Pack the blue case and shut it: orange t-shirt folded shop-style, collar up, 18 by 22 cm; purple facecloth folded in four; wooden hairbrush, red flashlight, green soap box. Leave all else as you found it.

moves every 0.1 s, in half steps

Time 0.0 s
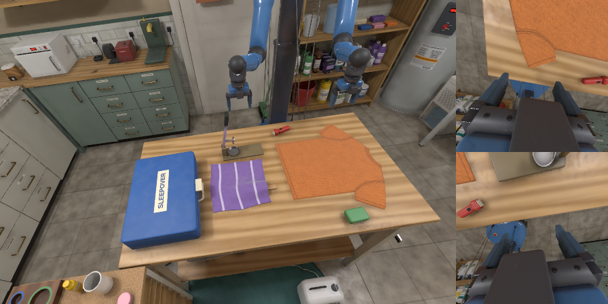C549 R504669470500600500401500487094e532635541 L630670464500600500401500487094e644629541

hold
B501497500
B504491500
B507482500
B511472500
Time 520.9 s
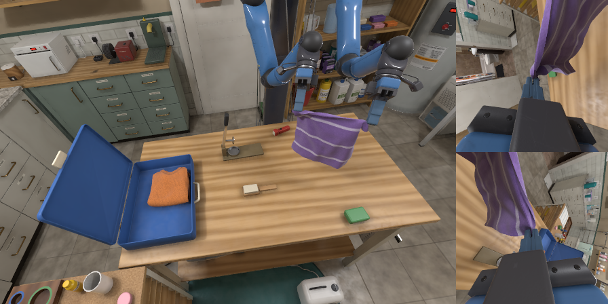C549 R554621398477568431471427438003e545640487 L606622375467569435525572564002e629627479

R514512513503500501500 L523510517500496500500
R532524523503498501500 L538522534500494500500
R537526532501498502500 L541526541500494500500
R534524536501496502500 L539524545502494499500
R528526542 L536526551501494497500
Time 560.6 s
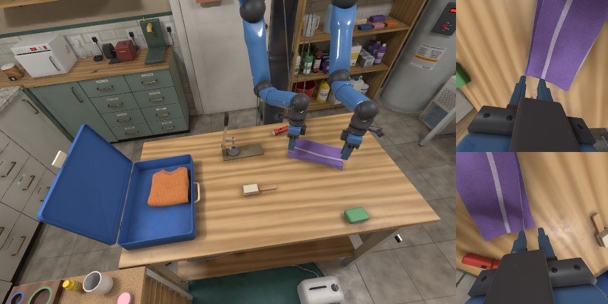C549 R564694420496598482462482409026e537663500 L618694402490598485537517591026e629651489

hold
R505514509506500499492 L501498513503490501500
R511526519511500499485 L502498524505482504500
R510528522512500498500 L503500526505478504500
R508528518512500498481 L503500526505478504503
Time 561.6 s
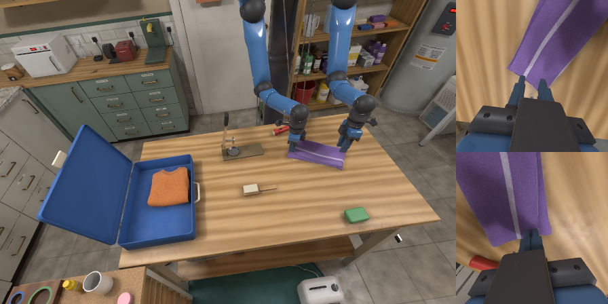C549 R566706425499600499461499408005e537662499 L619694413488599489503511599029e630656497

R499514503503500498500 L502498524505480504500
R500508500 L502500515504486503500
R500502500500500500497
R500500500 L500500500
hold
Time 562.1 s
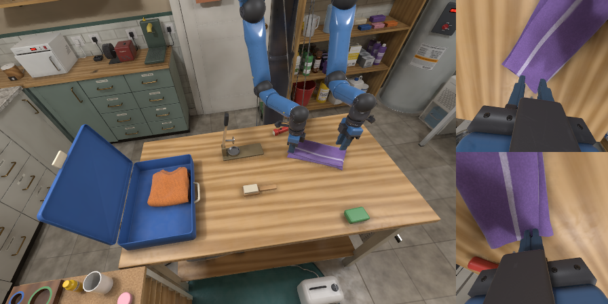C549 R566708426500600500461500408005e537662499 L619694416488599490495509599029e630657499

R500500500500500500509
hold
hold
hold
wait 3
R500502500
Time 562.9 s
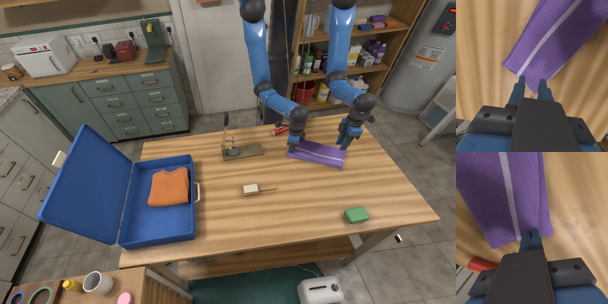C549 R566708426500600500461500408004e537662499 L619694416488599490495509599029e630657499

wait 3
R500502500
R499502498
R497502495
R496502493
R497502490
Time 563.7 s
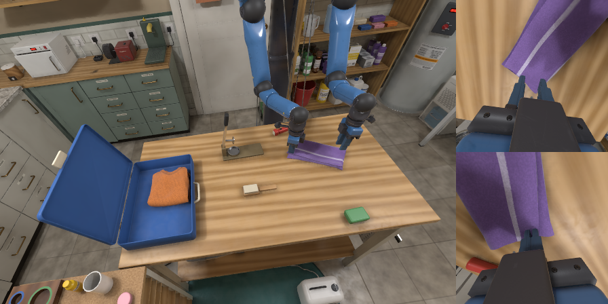C549 R566708425500600500461500408004e537662498 L619694416488599490495509599029e630657499

R497502490
R495502491
R496502493
R496502493
R495504491
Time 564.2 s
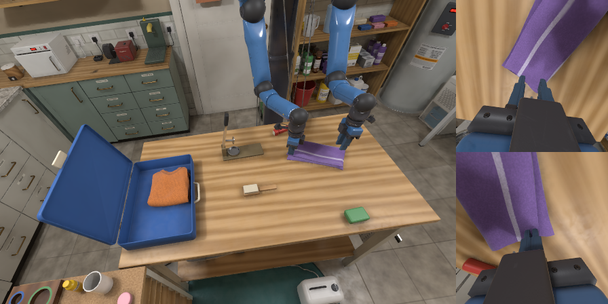C549 R565708422500600500461500408004e537661496 L619694416488599490495509599029e630657499

R497504490
R498502492
hold
hold
hold
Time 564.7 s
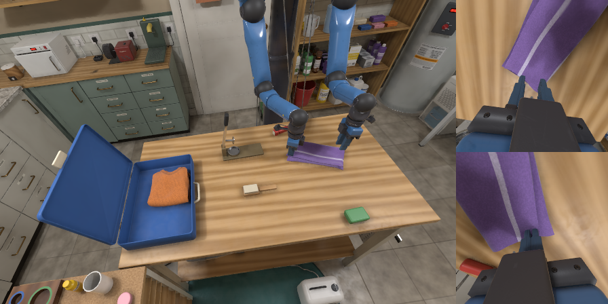C549 R565708421500600500461500408004e538661495 L619694416488599490495509599029e630657499

R497488499500500500505 L500500509502494499500
R497474499500498500510 L502500520504486500500
R499468498499494498500 L504500523504484500500
R500466496497486499509 L504498523506484499500
R496468489495476498500 L504498523506484499500
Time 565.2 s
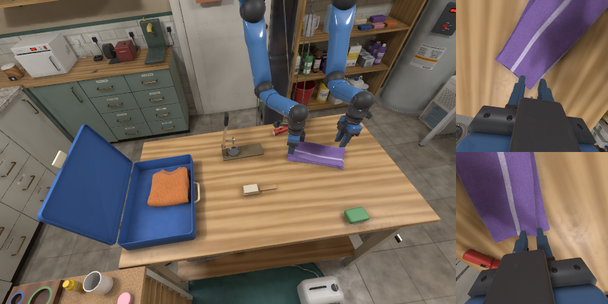C549 R564701420501600498469499405021e538661494 L620694421490599493482505598029e630659502

R495470480494466497509 L504500523506484499500
R493472472493462495500 L502502524506482499500
R493476467494466497500 L501500522504484500500
R494484478496480497500 L501500513504492500500
L502500503502498499500
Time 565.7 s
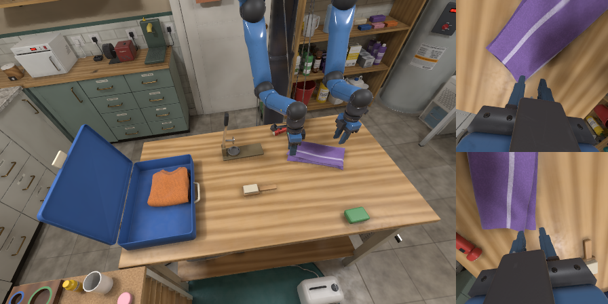C549 R563695414505600494495495400030e537659490 L621694426491600496471501596029e630660505

hold
hold
R501512511504510503500
R503522521508522502504
R504526523508528502500
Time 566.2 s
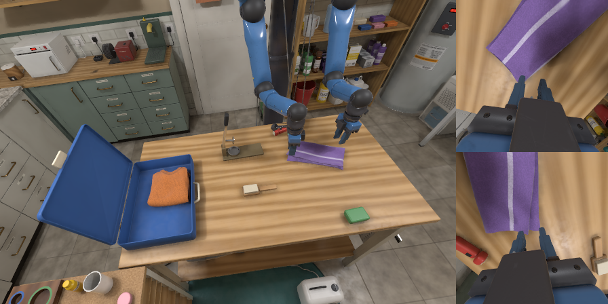C549 R563698416504600498484498401030e537659491 L621694426491600496471501596029e630660505

R503526521509528504506
R503524517511526503500
R501522511508524502500
R500522504505516502500
R498522501
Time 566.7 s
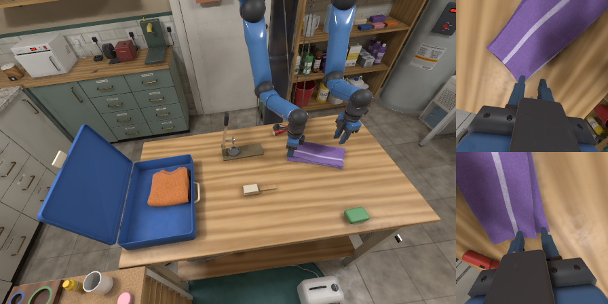C549 R564705420501600504465504406036e538659492 L621694426491600496471501596029e630660505

R500520500
R501518502
R500510500
hold
R500500500
hold
R500500500500500500495
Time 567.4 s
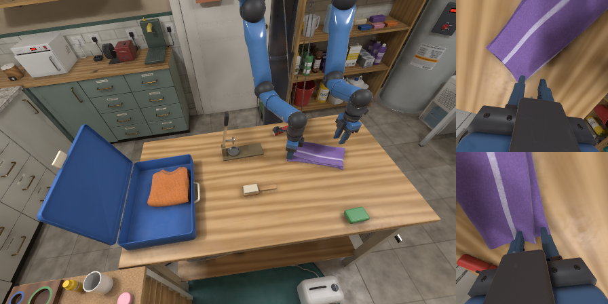C549 R564708420501600504465505407036e538660492 L621694426491600496471501596029e630660505

R501500502
R500500504498500501492
R500500504
R502500503
R502500503500500500495
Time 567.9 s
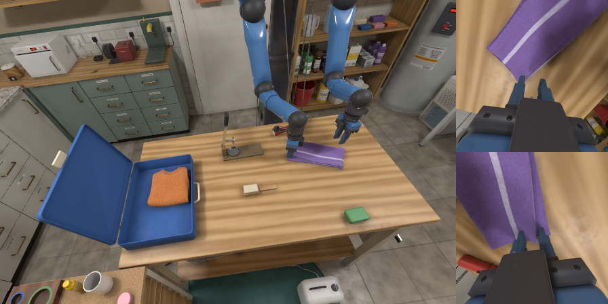C549 R564708420501600504465504406023e538660493 L621694426491600496471501596029e630660505

R501500506
R501500506500500500496
R503500505500500500492
R502500503
R500500504500500500496
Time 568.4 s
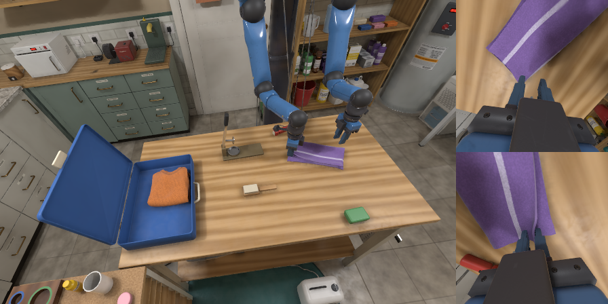C549 R564708422501600504465504407012e537660494 L621694426491600496471501596029e630660505

R501500506
R503500505500500500497
R502500503
R500502504500500500497
R501502506
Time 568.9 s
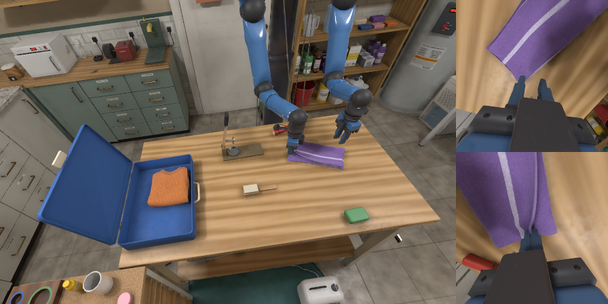C549 R565708423501600503465504406003e537661495 L621694426491600496471501596029e630660505

R500502504500500500504
R501504502
hold
hold
R500504500502500499497
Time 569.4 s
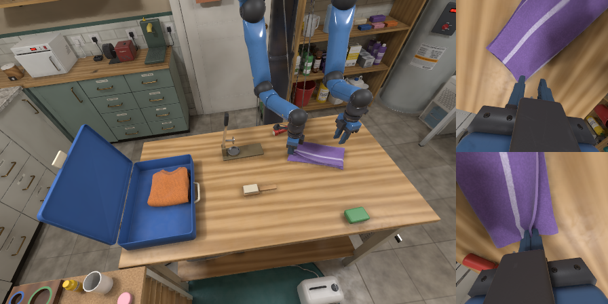C549 R565708423501600504465504406005e537661496 L621694426491600496471501596029e630660505

R500502500500500500497
R500500500500500500500
hold
hold
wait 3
R499494498498500501500
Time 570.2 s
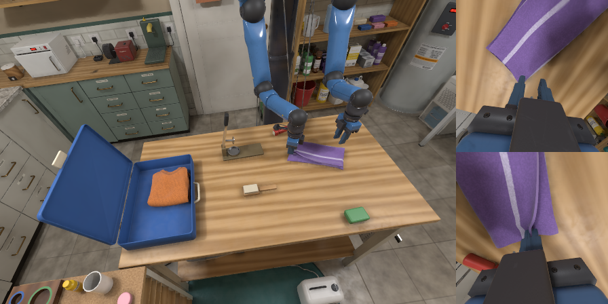C549 R565708423502600504465504406003e537661496 L621694426491600496471501596029e630660505

R499486498497500502500
R498484497497500502500
R497488495497500502500
R497492495496500500500
R497494495
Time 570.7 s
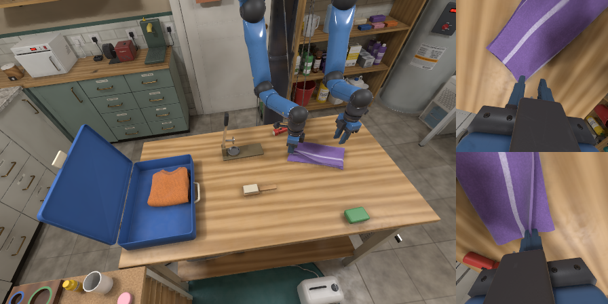C549 R564705422500600500465500406003e537661496 L621694426491600496471501596029e630660505

R496498493498500501500
R496500493
R497502490
R496504489
R496506489
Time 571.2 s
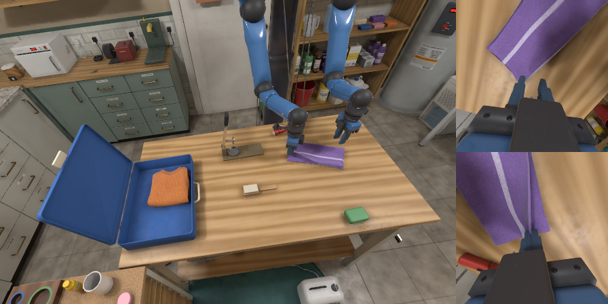C549 R563705419500600500465500406003e537660494 L621694426491600496471501596029e630660505

R494508490
hold
R499502498
hold
hold
R499500498
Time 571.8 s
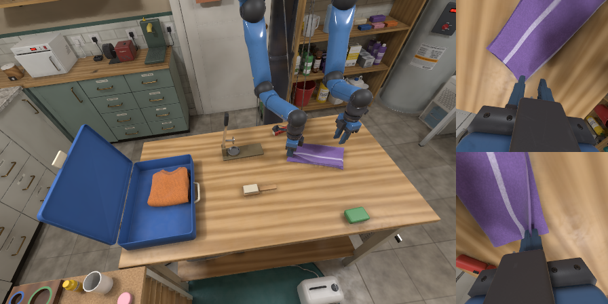C549 R563707418500600500465500406003e537660493 L621694426491600496471501596029e630660505

R498500497
R497500495
R499502494
hold
R500500500
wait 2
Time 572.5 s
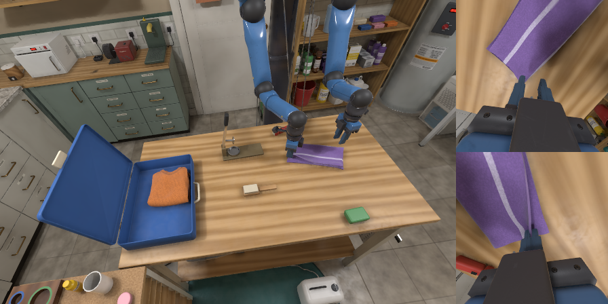C549 R562707417500600500465500406003e537660492 L621694426491600496471501596029e630660505

R500500500500500500517
hold
R500498500
hold
hold
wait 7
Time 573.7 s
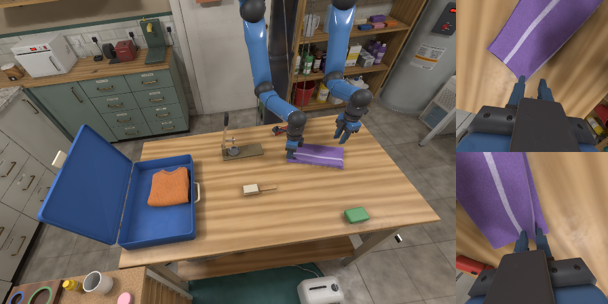C549 R562707417500600500465500406020e537660492 L621694426491600496471501596029e630660505

R498498497
R496494493
R495492491
R494492490
R493492488
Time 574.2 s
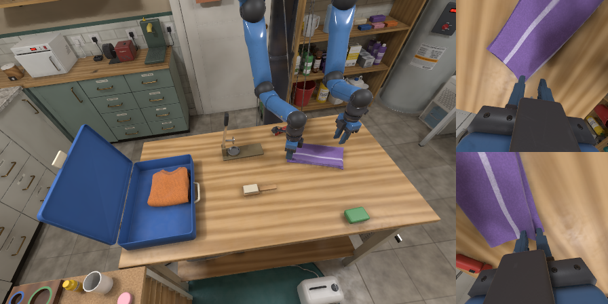C549 R561706415500600500465500406020e537659491 L621694426491600496471501596029e630660505

R494490485
R495490482
R496488481500498500500
R497484483500490500500
R500480484500480500503
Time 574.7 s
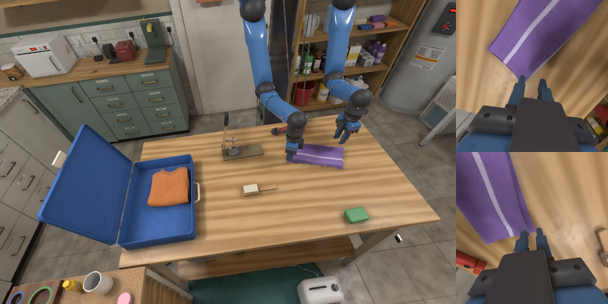C549 R560702410500600500470500405020e538657486 L621694426491600496471501596029e630660505

R506476485500476500500
R509472488500472500504
R510466490500470500500
R511466491500474500500
R508478493500484500500
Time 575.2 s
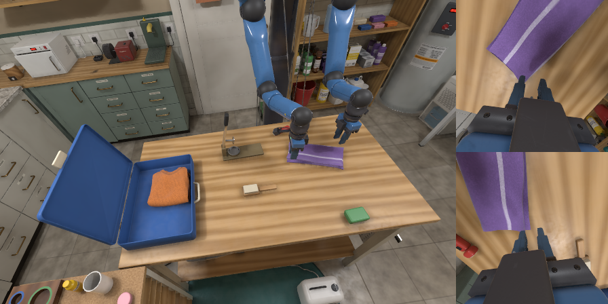C549 R562694407500600500495500400024e540654482 L621694426491600496471501596029e630660505

hold
hold
hold
R512502500501486497500 L489500501500488500500
R524504498503470494503 L481502504500476500500
R526504497504466495500 L479504503500474500500
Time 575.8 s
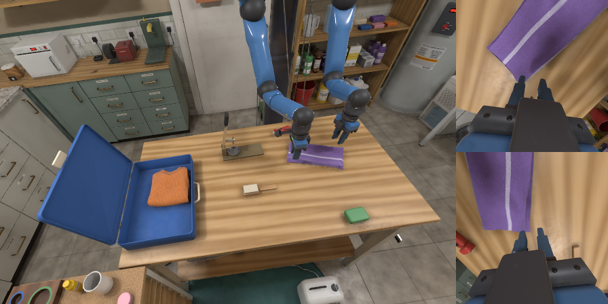C549 R565694406502600502507501400024e540653480 L619695426492600495462501593029e629660505

R526504497504466495500 L479506503501474502500
R527504499503464494500 L478504506501474502500
R526504497503464494500 L480504505500474500500
R524504498504466495500 L479504503498474501500
R524504498503466496500 L479504503498474501500
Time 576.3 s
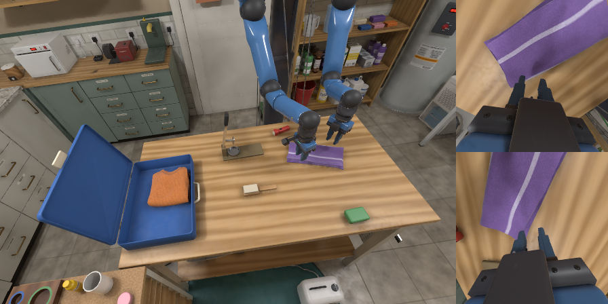C549 R572696406505600506537504407027e543649476 L614696427493600494442501582029e628661507

R526504497502466495500 L479504503500474500500
R527506499503466494503 L479504503501474502503
R525504500504466495500 L479504503501474502500
R524504498504466495500 L480504505500474500500
R524504498503466494500 L478504506500474500500
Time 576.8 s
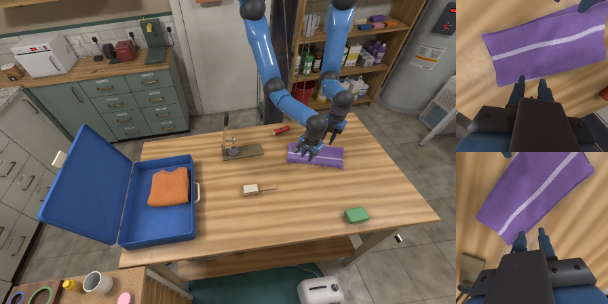C549 R579697405507599513568504427030e547645472 L607697428494599492422501562029e625661508

R524504498503466494500 L479504503500474500503
R524504498503466494500 L479504503500474500500
R524504498503466494500 L480502505500474500500
R524504498503464496500 L480504505501474502500
R524504498503464496503 L479504503499474503500
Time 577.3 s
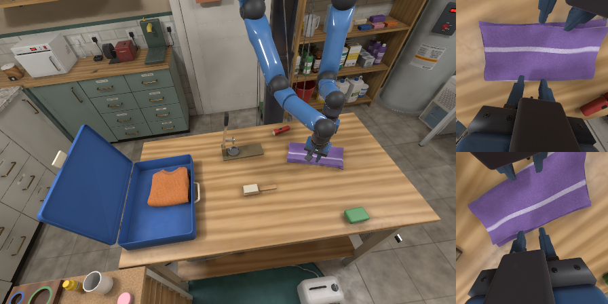C549 R586699404507598519589502454030e551639467 L601699429496599491409500540032e623662509

R524502498503466494500 L479504503498474501500
R522502499503470494500 L480502505500476500500
R513502499501482497500 L488502502500486500500
R504500500500494500500
hold
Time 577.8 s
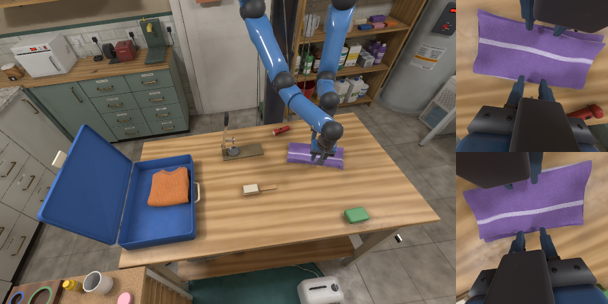C549 R591699404506597522597500474033e555634464 L597699429497599489403500525032e622662509

hold
hold
hold
R500504500 L499502503
R500514500e499514498 L499514503e500516500
R500524500e500528500 L500526500e499528498
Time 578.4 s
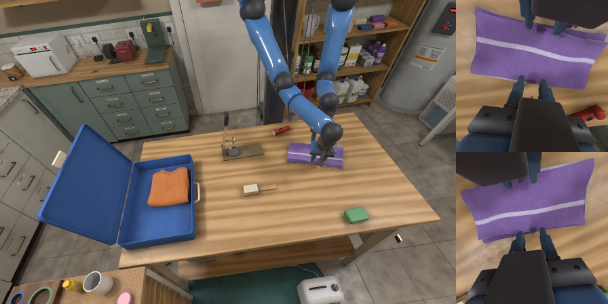C549 R591701404506597522597500474033e555634463 L597701430497599489403500525032e622663510

R500526500e500530500 L500524500e499528498
Re500516500 L499512498e499514498
R500502500 L500502500
hold
hold
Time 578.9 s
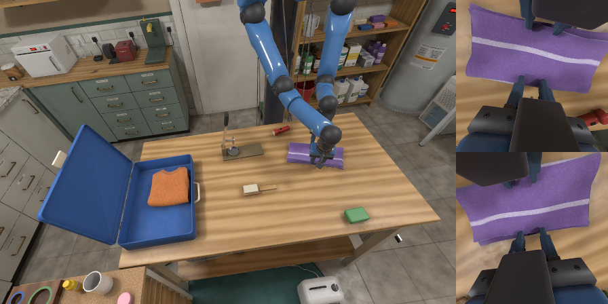C549 R591704404506597522597500474033e555638463 L597704430497599489403500525032e622667509

hold
R501504502 L499506498
R499508503500498500503 L499510498500500500504
R500510504 L501510497
R500510504500500500505 L501510497502500499506
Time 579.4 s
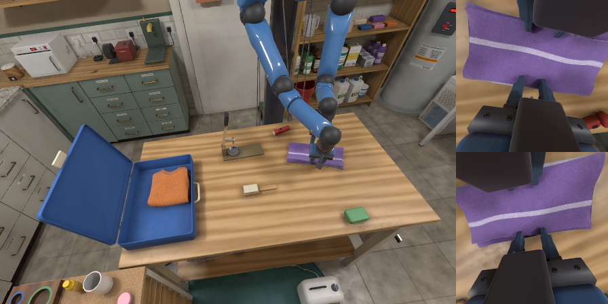C549 R591706405506597522597500475038e555639464 L597706429498599490403500525038e622667509

R500508504 L499508498
R501508502 L499508498
L500506500
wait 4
L501500502
hold
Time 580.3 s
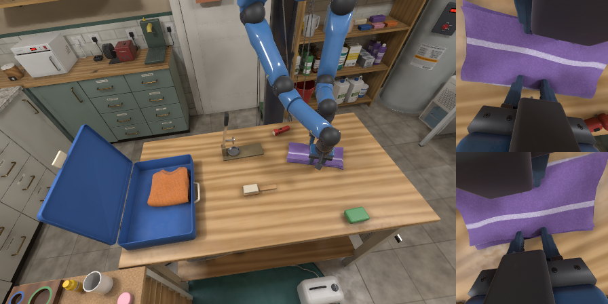C549 R591708405506597522597500475038e555639464 L597708429498599490403500525038e622666509

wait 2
R501502502 L501502502
R501506502 L500504500
R500508500 L500504500
R500506500
R500508500 L500504500
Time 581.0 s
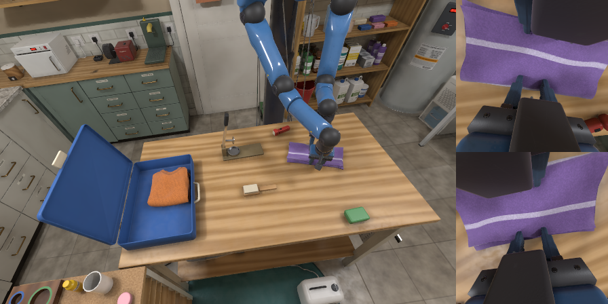C549 R591708405506597522597500475038e555638464 L597708429498599490403500525038e622667509

hold
L500504500
R500506500500500500494 L500506500501500502493
hold
R500508500
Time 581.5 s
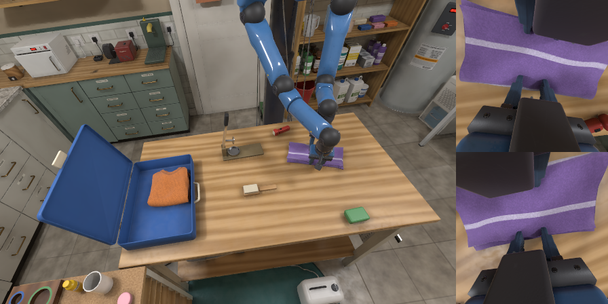C549 R591708405506597522597500475034e555638464 L597708429497599490403500525036e622667509

hold
R498508501500500500494 L500506500500500500495
hold
R498506501500500500494 L500506500500500500494
R498508501
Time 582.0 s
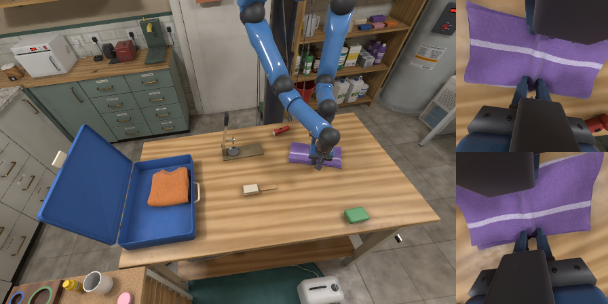C549 R591708405506597522597500475021e555639464 L597708429497599490403500525021e622667510

R500508500500500500495 L500506500502500499494
hold
R500508500500500500494 L500506500500500500494
hold
R498508501500500500496 L500506500500500500496
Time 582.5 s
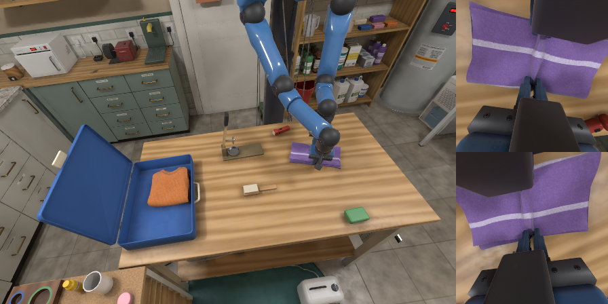C549 R591709405506597522597499475011e555639464 L597708429497599490403500525011e622667510

hold
R498508501500500500497 L500506500502500499497
hold
L500506500500500500497
hold
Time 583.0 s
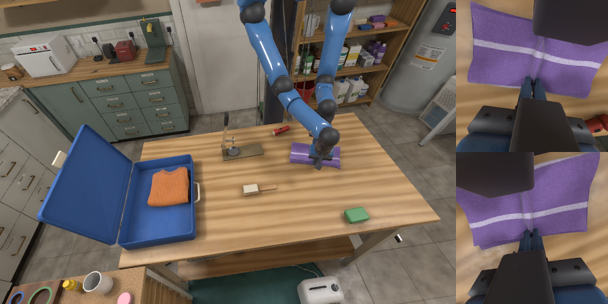C549 R591708405506597521597499475006e555639464 L597708429498599490403500525008e622667510

R500508500501500502497
hold
hold
hold
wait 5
R498504501 L502502499
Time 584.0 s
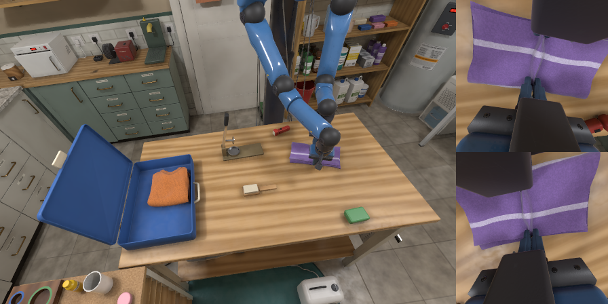C549 R591708405506597522597500475006e555638464 L597708429497599490403500525008e622667510

R500494500e497492504 L502492499e500488500
R500480500e498472501 L500478500e500472500
R500464500e498462501 L500462500e500460500
R500450500e499462503 L498450501e499458498
R498448501e498464501 L498448501e498458497
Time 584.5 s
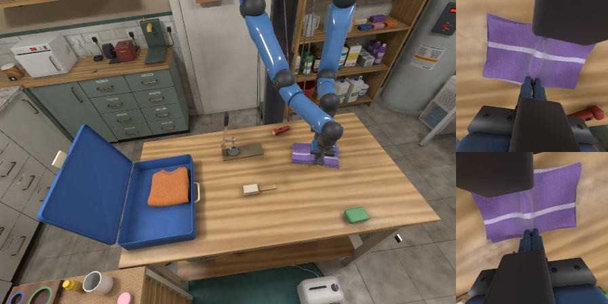C549 R591699405506597522597500475006e555632464 L597699429497599490403500525008e622659509

R498456501e498462501 L501456502e499460498
R500462500e500462500 L500462500e500460500
R500462500e500462500 L500462500e500460500
R500462500e500460500 L500462500e500460500
R500462500e500460500 L501462502e500460500
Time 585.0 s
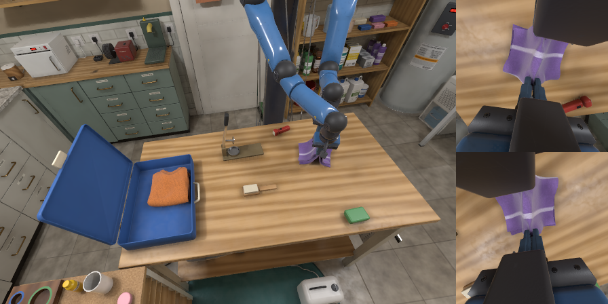C549 R591688405506597522597500475006e555621464 L597688429497599490403500525008e622648509

R500460500e500460500 L501462502e500460500
R501462502e500462500 L500462500500502500500e500460500
R500462500e500462500 L500462500e500460500
R500464500e500462500 L500464500e500462500
R500472500e499460498 L500472500e501462502
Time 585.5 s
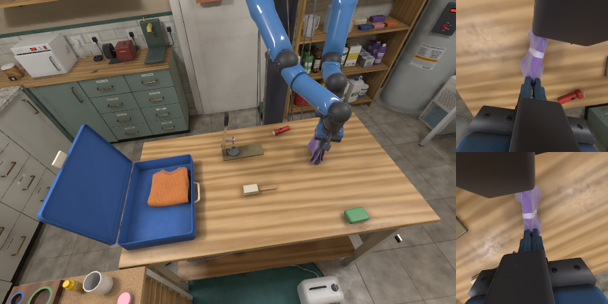C549 R591678405506597522597500475006e555610464 L597677429497599490403500525008e622637509

R500486500e499472498 L499486503e501474502
Re500488500
hold
R500498500
hold
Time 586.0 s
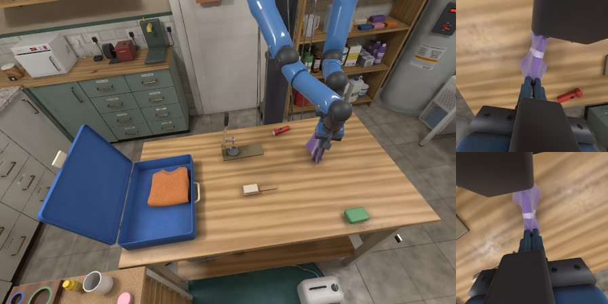C549 R591677405506597522597500475006e555606464 L597677429497599490403500525008e622634510

L500498500
hold
hold
hold
hold
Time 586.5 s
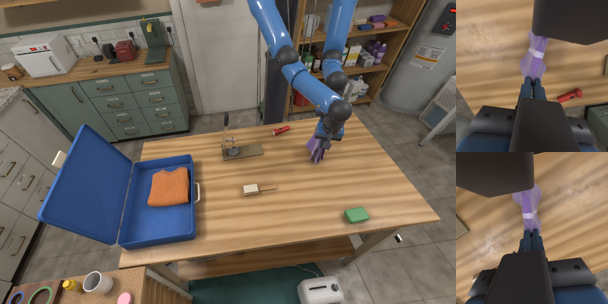C549 R591677405506597522597500475006e555606464 L597677429497599490403500525008e622634510

hold
hold
hold
hold
hold
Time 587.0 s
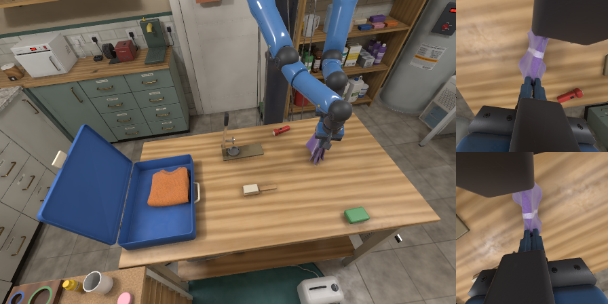C549 R591677405506597522597500475006e555606464 L597677429497599490403500525008e622634510

hold
hold
hold
hold
hold
